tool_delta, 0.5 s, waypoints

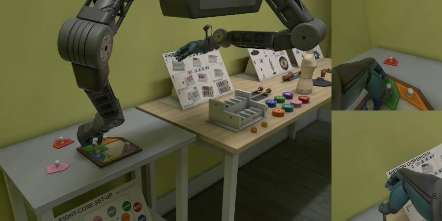R 53 305 1433, -83 54 -15, -19 0 98, 50, tips 15 14 124, 21 79 125, 4 79 126, -12 80 122. L -287 540 1050, 0 86 52, 100 0 -2, 15, tips 15 -25 125, 15 -68 126, 7 -43 74, -10 -40 66. Base. Camera 580, -1 37 93, 100 2 0

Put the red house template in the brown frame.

R500500500500500500499t500500500i500500501r500500500 L521485480510501483501t500500500i500500500m500500500r500500500 B500500500
